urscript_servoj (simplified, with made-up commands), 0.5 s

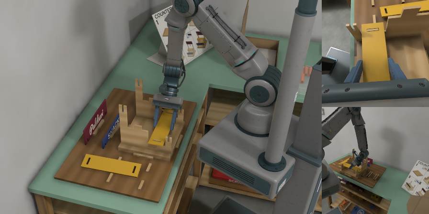R joints -13 43 -13 128 66 47 -172, 387 129 85, -22 53 -82, 92 38 0, 57. Torso joints 562. Base. Camera -426 1151 1170, 50 -62 -61, -77 -63 1
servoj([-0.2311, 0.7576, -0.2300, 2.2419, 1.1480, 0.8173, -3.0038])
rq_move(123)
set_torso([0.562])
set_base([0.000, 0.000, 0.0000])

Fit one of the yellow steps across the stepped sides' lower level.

servoj([-0.1594, 0.7786, -0.1486, 2.2341, 1.1299, 0.7616, -3.0020])
rq_move(146)
set_base([0.000, 0.000, -0.0001])
